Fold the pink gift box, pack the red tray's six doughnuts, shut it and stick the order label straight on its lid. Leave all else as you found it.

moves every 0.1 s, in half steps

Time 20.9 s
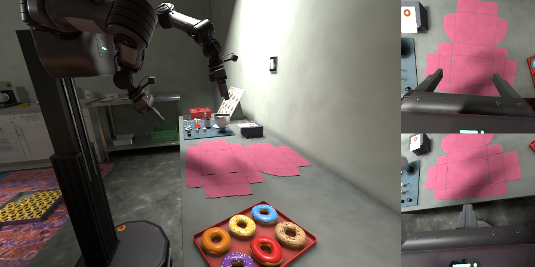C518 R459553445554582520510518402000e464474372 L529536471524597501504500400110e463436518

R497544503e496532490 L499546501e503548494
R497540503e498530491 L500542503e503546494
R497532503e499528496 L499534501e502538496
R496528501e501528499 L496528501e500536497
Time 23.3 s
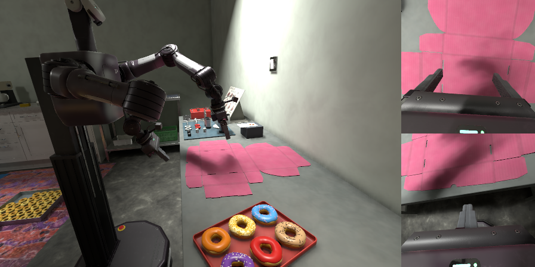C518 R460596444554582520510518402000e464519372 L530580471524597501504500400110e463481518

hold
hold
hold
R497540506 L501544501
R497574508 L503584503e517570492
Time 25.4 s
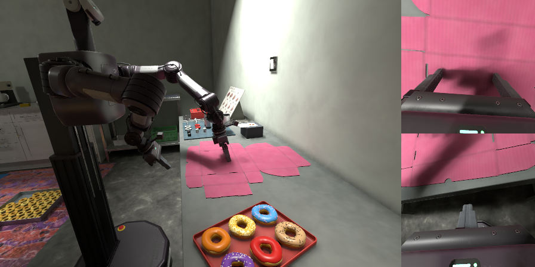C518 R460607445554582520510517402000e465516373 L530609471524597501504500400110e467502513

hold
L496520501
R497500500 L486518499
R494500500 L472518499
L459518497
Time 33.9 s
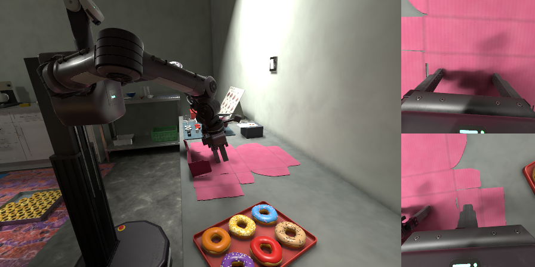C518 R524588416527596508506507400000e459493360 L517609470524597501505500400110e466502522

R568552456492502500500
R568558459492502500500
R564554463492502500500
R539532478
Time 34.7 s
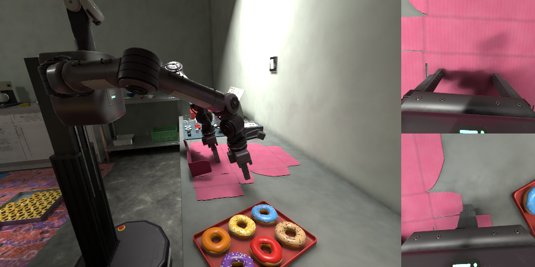C518 R541602405526597501505500400000e465501370 L517609470525597501505500400110e466502522

R519532509500490500500
R514538506
R504536504
R500522511
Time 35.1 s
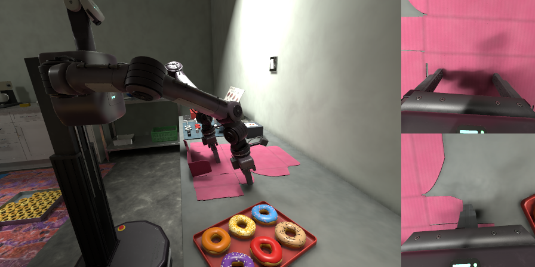C518 R544610406526597502509500400000e467506375 L517609470524597501505500400110e466502522

R498502521
R496482522
R498462524
R496446534
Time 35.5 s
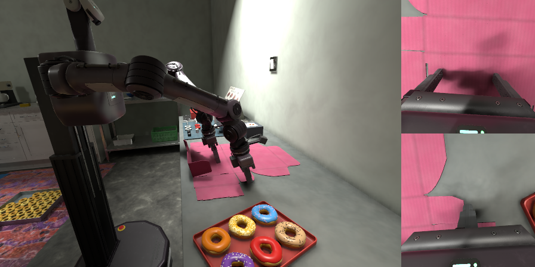C518 R544606408526597501509499400000e467504375 L517609470524597501505500400110e466502522

R494446535504498502500e501468504
R498480510517496504500
R501520477528494504500
R503548470534496504500
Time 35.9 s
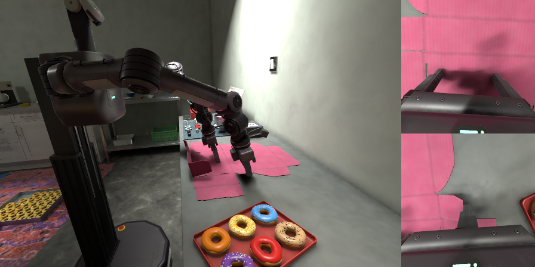C518 R544602408524596512511509401000e466502371 L517609470525597501505500400110e466502522

R502554485534496504500
R497534508527496503500
R496506525517498501500
R497482530
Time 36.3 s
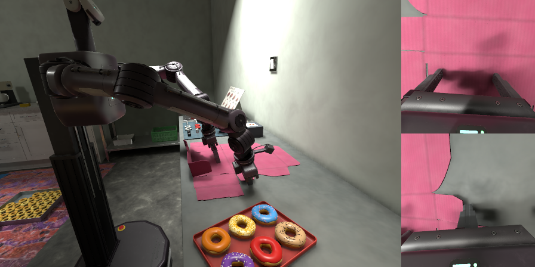C518 R544609408522593531513529405000e463509367 L517609470524597501505500400110e466502522

R497466527
R494458535
R494458546
R492466565
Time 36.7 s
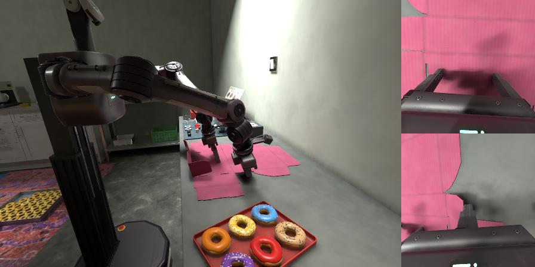C518 R543600412523592531512529405000e463505366 L517609470525597501505500400110e466502522

R491476582
R491488582496500501500
R491500582494500500500
R491520585494500500500
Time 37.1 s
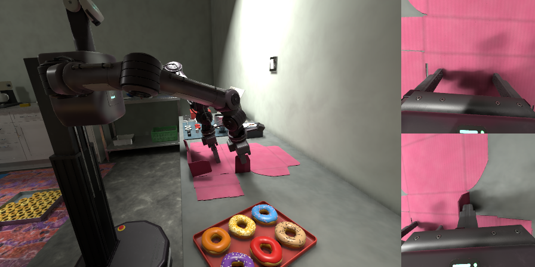C518 R541597430522593530513528405000e467504373 L517609470525597501505500400110e466502522

R494526576496500498500
R495528556
R495530542499500499500
R496536528
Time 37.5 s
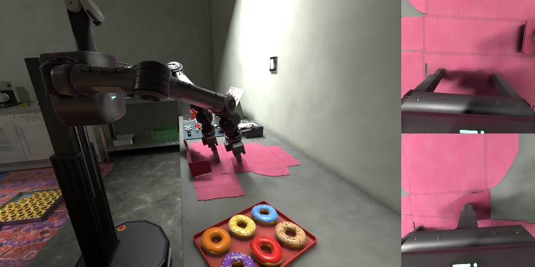C518 R540603443522593528513525404000e469508383 L517609470524597501505500400110e466502522

R495532521 L495514507500500500478
R487504509497502497500e501494504 L489480526500498497500
R474476505493502495510 L480442549502496496460
R463464501490502493509 L474416557499496493460
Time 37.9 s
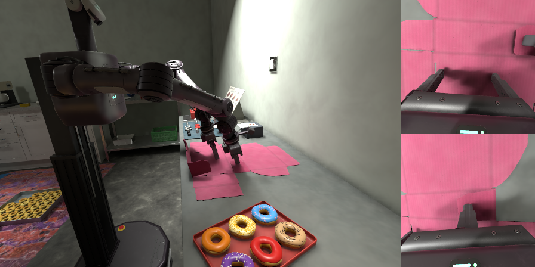C518 R538605445524594525512522403000e469507383 L516604475526597502507501400097e465497528

R455462501492502491527 L461418555499496496460
R449470501490502493500 L448434553500496497462
R449480504489502494538 L437450550500498497460
R452492506489502494500 L424466551501498499460e463474561
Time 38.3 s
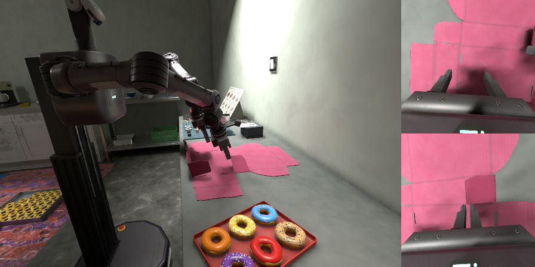C518 R528598446530594517512514402008e468502378 L505589487529596502509500400070e457488545

R457500510489502494540 L413478550500498500460e459476559
R467510511489502494540 L406484548501500501460e458486558
R475518515490502495540 L405486544501500501460e457494556
R480526516492502497540 L404496537500500503470e458502549
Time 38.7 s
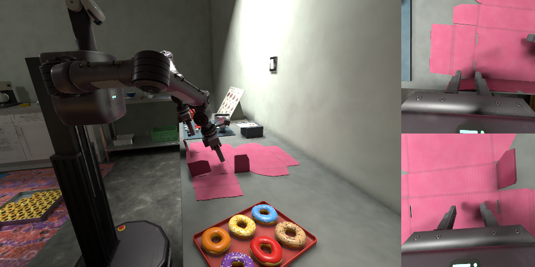C518 R520600449535593509511506401060e469502381 L485584498530595503509500400024e447484559

R484526515493502495540 L400508530500500506500e464508541
R484526512494502497532 L396518523500500508500e473512530
R487524509496500498522 L403520516500500508500
R491524505496500498500 L440514509
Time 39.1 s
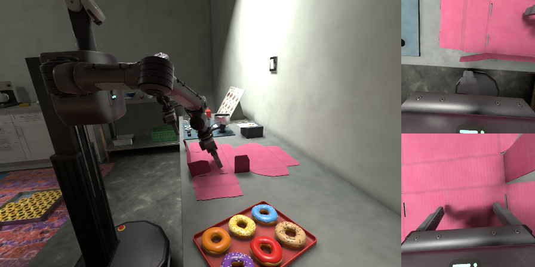C518 R517606452537593505510501400110e470505387 L463587503525597502509499400000e440486567

R494522503 L479506501
R497520500
R499520499
R497522497
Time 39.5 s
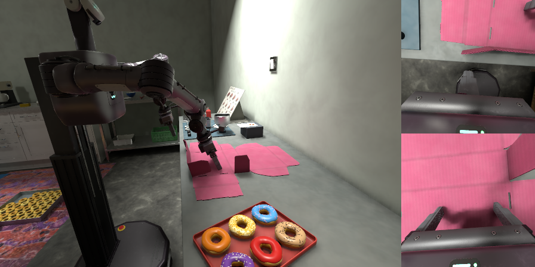C518 R517609453538592504510500400110e470507389 L460588503525597502509500400000e440487567

hold
hold
hold
L501498499
hold
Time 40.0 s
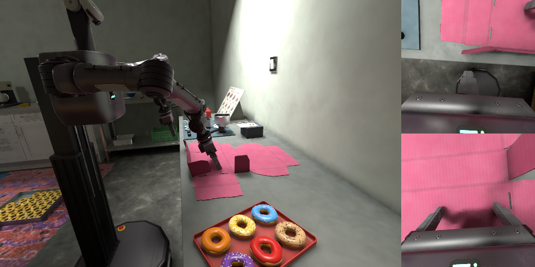C518 R517609453538592504510500400110e470507389 L460588504524597502509500400000e440487567

L500512500
L500536500e507536502
L501552499e511552500
L501556499e504556504
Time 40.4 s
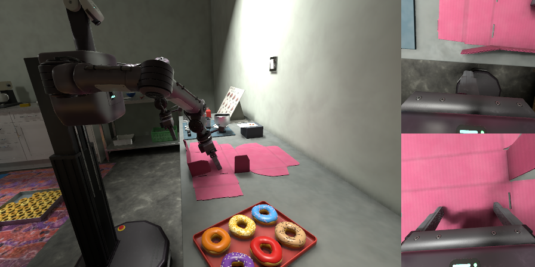C518 R517609453538592504510500400110e470507389 L461595504524597502509500400000e442493567

L521540499500500497500e506544503
L557514502500500494500e507518499
L579496500500500494500e507498493
L586490499500500494500
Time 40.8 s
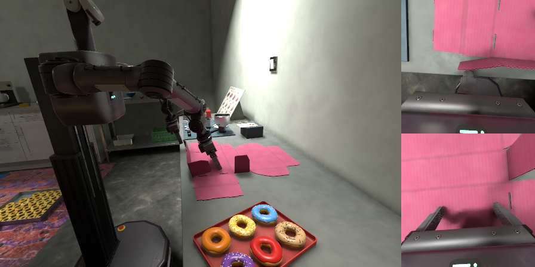C518 R517609453538592504510500400110e470507389 L471600504527596503509500400000e443499567

L584490494499500493500
L577490481496500493500
L565490462493500495500
L553488443489502497500
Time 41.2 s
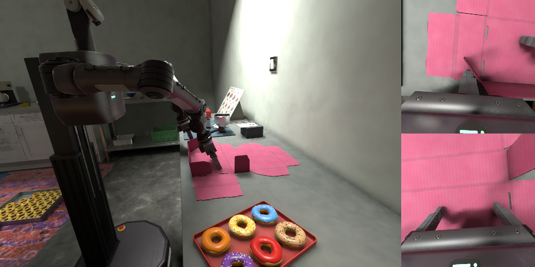C518 R517609453538592504510500400110e470507389 L488598500531595500509497400000e447498563

L533494429487502498500
L512500421487502498500e533506462
R499522499 L493504425491502502500
L480508437500500508500
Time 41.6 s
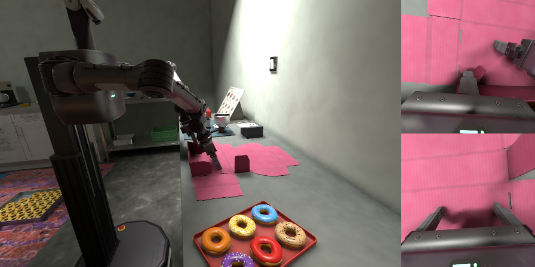C518 R517609453538593503510500400110e470507389 L491598484530595492508489401000e454499554

L471512453505500512500
L472510469509500510500
L477506483507498507500
L489504494503498503500
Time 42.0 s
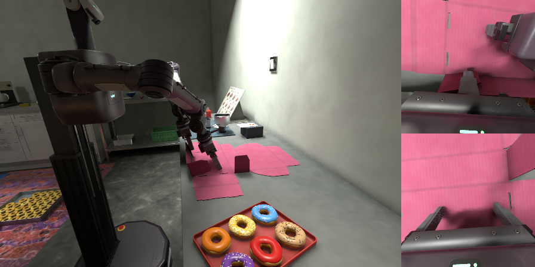C518 R517609453538593504510500400110e470507389 L486600476524597497509494401000e459501545

L511490506499500499500
L536466521493502493500
L551450535492502491500
L558452545493500493500
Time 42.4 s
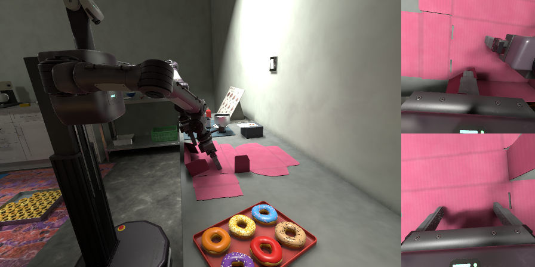C518 R517609453538593503510500400110e470507389 L492593480527596493508490401000e456498551

L559460555496500496500
L560470565e473478533
L561478572503500500500
L561488575507500502500
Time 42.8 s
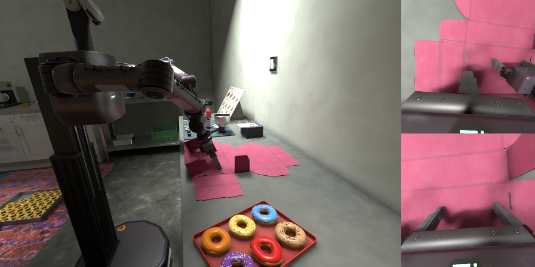C518 R517609453538593504510500400110e470507389 L505586494529595492508489401000e450493559

L562502571507498502500
L562518565506498503500
L561534561506500503500
L561548555507500502500
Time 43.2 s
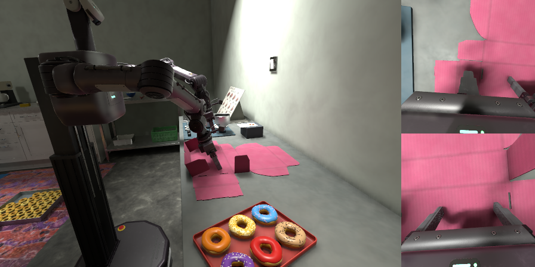C518 R517609453538593503510500400110e470507389 L519590509527596496509494401000e450495558

L562556552508498500500
L563558551508498500500
L549544539507500502500
L521520516503500500500
